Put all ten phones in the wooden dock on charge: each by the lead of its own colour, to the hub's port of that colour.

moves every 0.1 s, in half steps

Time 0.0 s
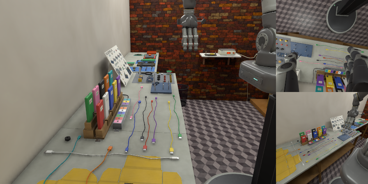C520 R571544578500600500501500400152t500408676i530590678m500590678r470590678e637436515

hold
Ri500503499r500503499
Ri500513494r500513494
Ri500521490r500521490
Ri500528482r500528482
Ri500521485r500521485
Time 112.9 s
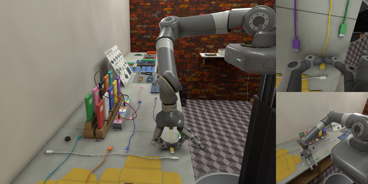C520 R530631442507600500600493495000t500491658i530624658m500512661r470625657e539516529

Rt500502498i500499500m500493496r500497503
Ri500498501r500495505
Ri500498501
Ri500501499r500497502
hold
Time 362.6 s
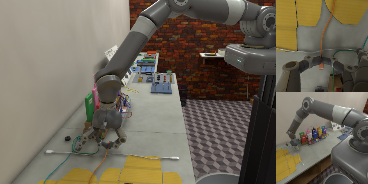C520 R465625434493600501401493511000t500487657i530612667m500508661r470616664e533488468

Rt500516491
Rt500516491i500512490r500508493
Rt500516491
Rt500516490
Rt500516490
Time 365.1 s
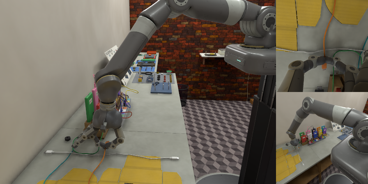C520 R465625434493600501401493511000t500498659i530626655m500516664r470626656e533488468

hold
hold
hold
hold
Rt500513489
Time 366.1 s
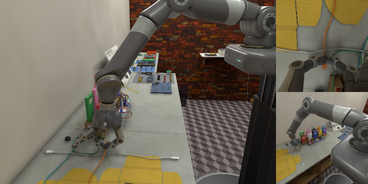C520 R465625434493600501401493511000t500499659i530626655m500516664r470626656e533488468

hold
hold
Rt500514489
hold
Rt500514489
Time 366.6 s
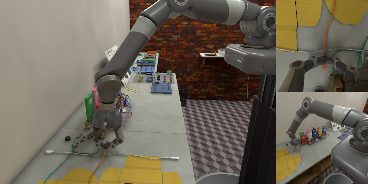C520 R465625434493600501401493511000t500499659i530626655m500517664r470626656e533488468

Rt500514489m500484493
hold
hold
hold
hold
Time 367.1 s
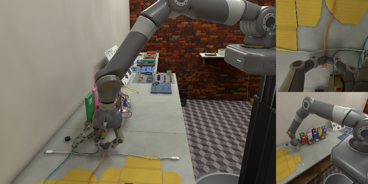C520 R465625434493600501401493511000t500500660i530626655m500517665r470626656e533488468

hold
Rt500514489
hold
hold
hold
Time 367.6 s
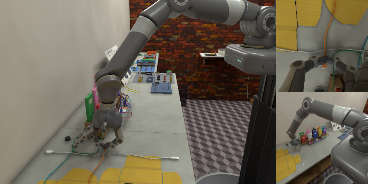C520 R465625434493600501401493511000t500500660i530626655m500518665r470626656e533488468

hold
hold
R500492500
R501484497502500499500
R504470489504500494500
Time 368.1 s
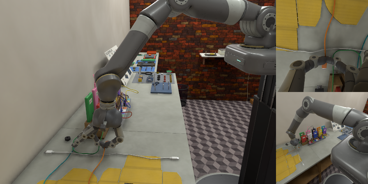C520 R465623434494600501401494511000t500501660i530626655m500518665r470626656e533487468

R505456482507500491500
R508438473510500487500
R513422464512500482500
R515408454515500478500
R517400449516498478500
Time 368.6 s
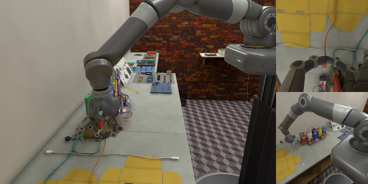C520 R468605426507599510401506511000t500501660i530626655m500518665r470626656e536483459

R520396446515498480500
R523394442514498483500
R524394444514498487500
R524394444514498492500
R525394446513500499500t500514488
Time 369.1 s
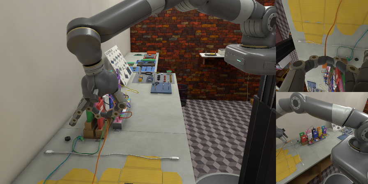C520 R474576411519595523402517510000t500501660i530626655m500518665r470626656e542483445

R525396446511500504500
R525396448509500507500t500514489
R527398451507500510500
R531404465505500511500e536436489
R537412484503502512500e537420506
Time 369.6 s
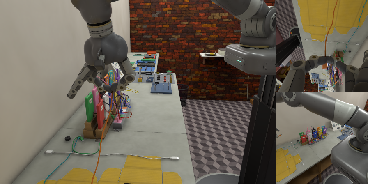C520 R481548398511595529401508512000t500501660i530626655m500518665r470626656e552470437

R542424510501504508500
R548436531499506503500
R556450559495508498500
R561460580494508496500
R566466593493510494500
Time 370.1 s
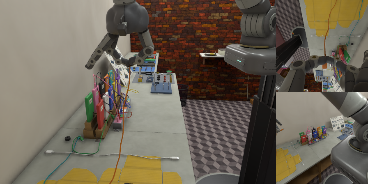C520 R495532409510596527402505517000t500501660i530626655m500518665r470626656e564443450

R568470597492512492500
R567472600491512495500
R567472600492512497500
R570470601492512497500
R570470601491512499500
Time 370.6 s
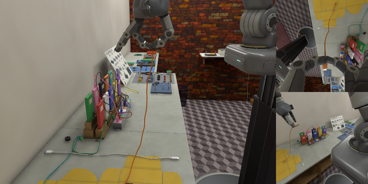C520 R514524436515597517404510527000t500501660i530626655m500518665r470626656e584422470

R570470601491512504500
R570470601492514506500
R569470599492514508500
R567472600492514508500t500515489
R564478599493516509500
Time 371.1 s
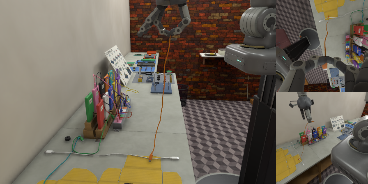C520 R533516464509599506408506539000t500501660i530626655m500518665r470626656e615412484

R561484596493516509500
R550502592494518507500
R537522586496522506500
R521544580497526503500
R513560575498530501500
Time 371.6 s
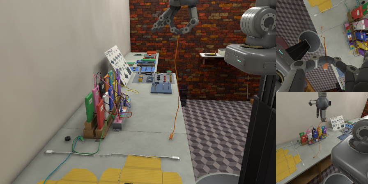C520 R546520488502600499417502556000t500502661i530626655m500519666r470626656e635411488

R503578573497532499500
R495590570497534499500
R492596567499536498500
R492598567499536498500
R492596567500536500500
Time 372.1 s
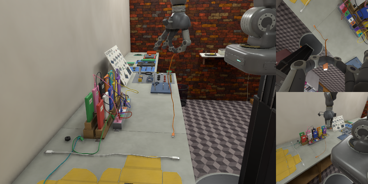C520 R545544507503600495440506580000t500502661i530626655m500519666r470626656e615412489

R493596569503536501500
R494596566503536501500
R494596566503536501500
R492598567503536503500
R490598568504538505500
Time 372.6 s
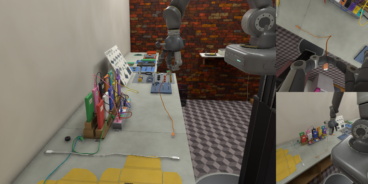C520 R543571526502600495471505596000t500502661i530626655m500519666r470626656e587420498

R490596568506538504500
R488592564505536502500
R478584551504534505500
R466574537506532508500
R450558520505528515500
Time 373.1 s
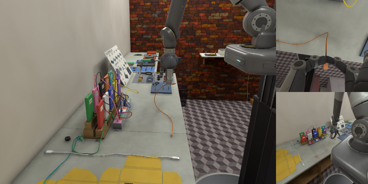C520 R539595541499600498505502600000t500502661i530626655m500519666r470626656e566436512

R436542504504524520500
R430524489505518526500
R427514477505512531500
R434506474505510531500
R445502478504508529500
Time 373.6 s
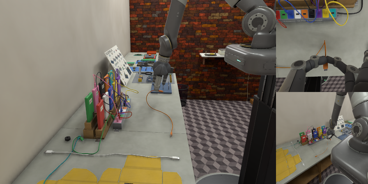C520 R521602539477597504521501598000t500502661i530626655m500519666r470626656e568442528

R450498480504506529500e546530596
R452498479505504531500e536536584
R451500478504504535500e529550581
R446502475507504541500e528572590
R445502474509504546500e521594593
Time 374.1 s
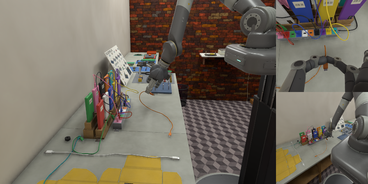C520 R508603534451586511525502597000t500502661i530626655m500519666r470626656e576453549

R446500475511506550500e512612588
R448500476510504552500e505628578
R451502478510504552500e503642566
R454504479511504552500e489642544
R455504480513504551500e467628514
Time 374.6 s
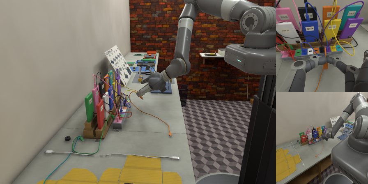C520 R495603529419555521528504596000t500502661i530626655m500519666r470626656e576485567

R452506479512504549500e462630497
R447510479512504547500
R450512485509504542500
R452512490508504534500e499612494
R457512492506502524500
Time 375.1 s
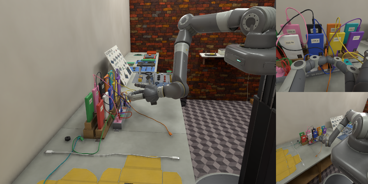C520 R482605525406519529530505595000t500502661i530626655m500519666r470626656e570518566

R466512497504500514500
R474508500
R483506501
R491504499
R496502500
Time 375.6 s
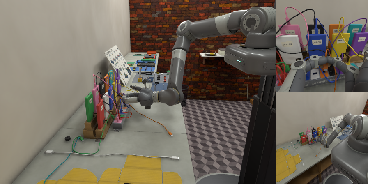C520 R476607525405513529530506595000t500502661i530626655m500519666r470626656e568524563

hold
hold
hold
hold
hold
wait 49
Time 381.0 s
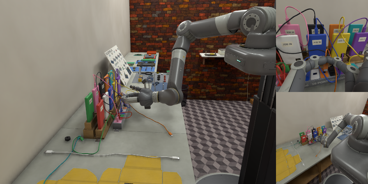C520 R475607525405513529530506595000t500502661i530626655m500519666r470626656e568524563

hold
hold
hold
hold
hold
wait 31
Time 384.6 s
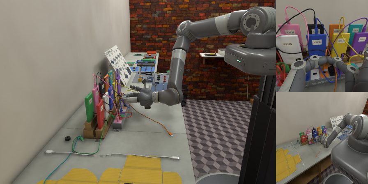C520 R475607525405513529530506595000t500502661i530626655m500519666r470626656e568524563

hold
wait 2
R499504498500500504500
R499508498500502511500
R501512497500502515500
R501512497500502515500
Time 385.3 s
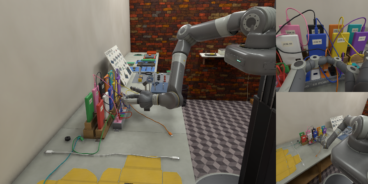C520 R475609525405506530530508595000t500502661i530626655m500519666r470626656e569530563

R499512498499502513500
R499512498500502515500
R497510499
R497510499500500504500
R496508500
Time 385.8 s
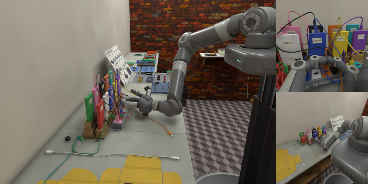C520 R475611524405497531530511595000t500502661i530626655m500519666r470626656e571540560

R497510499
R502510499500500500500
R504512498
R506514498r500499501
R507514497
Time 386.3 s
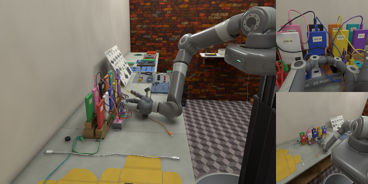C520 R475613524405495531530510595000t500502661i530626655m500519666r470626655e571541559

R506516498
R504520500
R503522501e494506492
R502520499e486500488
R502524499e486504487
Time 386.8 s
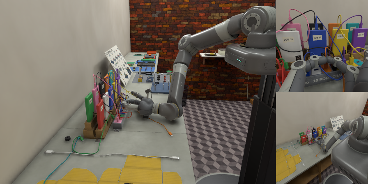C520 R476614524405494531530510595000t500502661i530626655m500520666r470626656e569542558

R498502501500500500500e500500500
R500500500497500497500e507500506
hold
hold
R500504500500500500500
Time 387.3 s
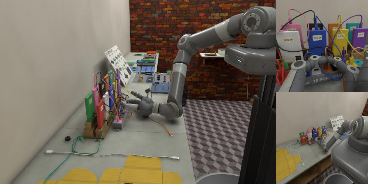C520 R475614524405495531530510595000t500502661i530626655m500520666r470626656e570541559

hold
Rt500508491i500499501m500488494r500499501
R502504499499500498500t500480497m500495492
Rt500471496m500495491
Rt500471494i500499501m500496491
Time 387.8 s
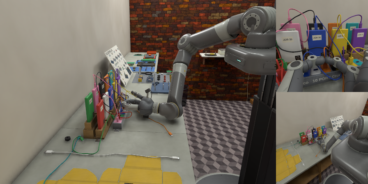C520 R476614524405495531531510595003t500491658i530625656m500517661r470625657e570541559

Rt500486498m500497494
R502500495497500499500t500498500
hold
Rt500503503m500496497
hold
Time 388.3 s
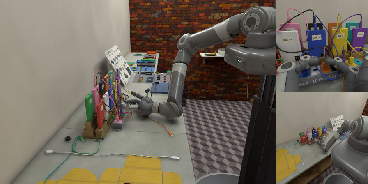C520 R475614524405496531531511595016t500479657i530625657m500518659r470625657e570541559

Rt500502502m500495497
Rm500494498
hold
hold
R503500497t500501500
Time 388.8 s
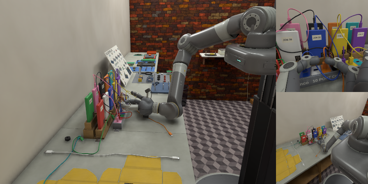C520 R475614524405496531531511595013t500481659i530625657m500517660r470625657e570541559

R505498496
R510496493t500500499m500495498
R519494489
R533488486499500498500
R546484485499500494500m500501501
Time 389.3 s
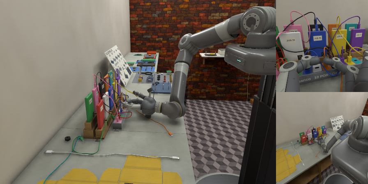C520 R480613522405497531531511595008t500481658i530625657m500513658r470625657e572541561

R552482484495502485500m500504502
R552484484493506475500
R544488485488510462500e508446525
R538494486485512450500
R536498482481514445500
